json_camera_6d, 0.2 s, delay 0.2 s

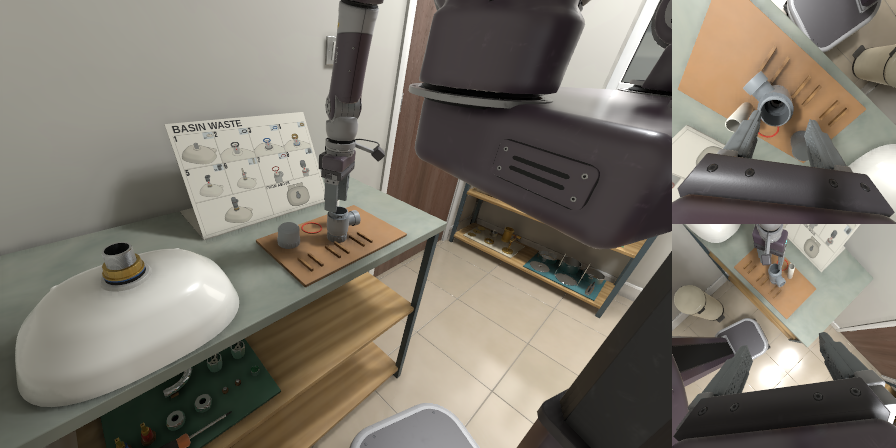R 338 -293 625, -48 70 53, -8 -63 77, 94. L 1 -58 762, -7 86 50, -37 45 -82, 62. Camera 458, 6 -86 -50
{"right": {"position": [0.338, -0.293, 0.625], "rotation": [-0.876, -0.328, -0.355, -0.076, -0.631, 0.772], "gripper": 0.094}, "left": {"position": [0.001, -0.058, 0.762], "rotation": [0.926, 0.241, -0.289, -0.370, 0.446, -0.815], "gripper": 0.062}}

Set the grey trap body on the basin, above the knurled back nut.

{"right": {"position": [0.338, -0.293, 0.625], "rotation": [-0.875, -0.328, -0.355, -0.076, -0.632, 0.772], "gripper": 0.094}, "left": {"position": [0.016, -0.062, 0.776], "rotation": [0.958, 0.195, -0.210, -0.280, 0.476, -0.834], "gripper": 0.062}}
